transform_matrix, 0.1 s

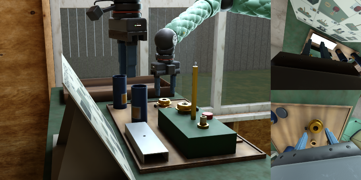R 817 -5 72, 0 1 -100, -77 -64 0, 60. L 852 511 252, 0 0 -100, 61 -79 0, 29. Camera 690 1214 388, 19 -95 -24, -98 -20 -1
right matrix: 0.643 -0.766 -0.005 0.817 -0.766 -0.643 0.009 -0.005 -0.010 -0.003 -1.000 0.072; gripper: 0.060
left matrix: 0.793 0.610 -0.001 0.852 0.610 -0.793 -0.004 0.511 -0.003 0.003 -1.000 0.252; gripper: 0.029

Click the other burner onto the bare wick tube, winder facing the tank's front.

right matrix: 0.642 -0.767 -0.003 0.819 -0.767 -0.642 0.007 -0.010 -0.007 -0.003 -1.000 0.069
left matrix: 0.793 0.610 -0.001 0.852 0.610 -0.793 -0.005 0.511 -0.003 0.003 -1.000 0.252
